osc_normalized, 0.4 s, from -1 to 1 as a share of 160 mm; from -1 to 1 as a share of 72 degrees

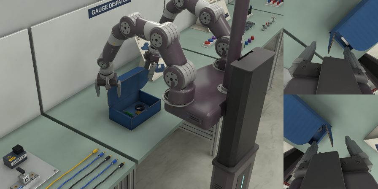R 513 -156 191, 14 20 -97, 79 -61 -1, 94. L 508 154 190, 14 -20 -97, -79 -62 1, 94. Base. Camera -661 1240 1174, 56 -64 -53, -75 -67 2

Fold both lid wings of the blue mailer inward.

[0.005, 0.000, -0.003, 0.000, 0.000, 0.000, -1.00, 0.005, -0.002, -0.004, 0.001, 0.000, -0.004, -1.00, 0.000, 0.000, 0.000]
